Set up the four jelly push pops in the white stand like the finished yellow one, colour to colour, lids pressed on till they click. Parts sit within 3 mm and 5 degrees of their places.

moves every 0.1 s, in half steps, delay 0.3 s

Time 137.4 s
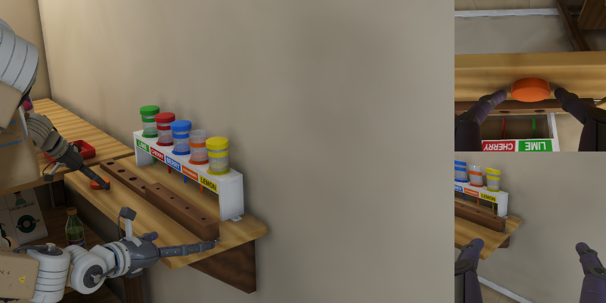C522 R470657541564521574577484439126t500426646i500574647e390614454 L405681674552578536443500582067t500542646i500459647e319598649

Lt500495500i500505500
Lt500495500i500505500
Lt500495500i500505500
Lt500496499i500507499
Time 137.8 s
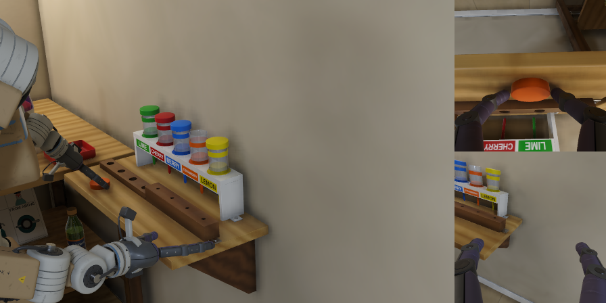C522 R470657541564521574577484439126t500426646i500574647e390614454 L405681674552578536443500582055t500536646i500464647e319598649

Lt500491498i500515497
Lt500487496i500522494
L501486498
L504468495502502501500t500485497i500521495
L514448486502506501500
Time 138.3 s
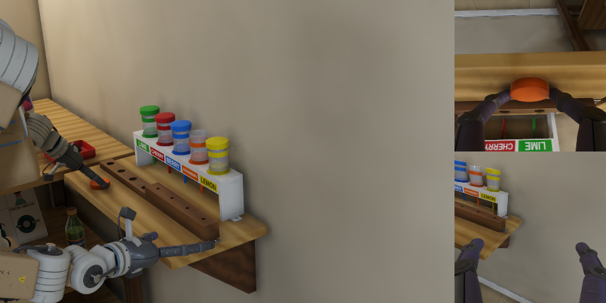C522 R470657541564521574577484439126t500426646i500574647e390614454 L405681674552578536443500582050t500533646i500467647e319598649

L528434473500512500500
L545430460500516500500
L557428452500520500500e526484521
L563430446500524500500
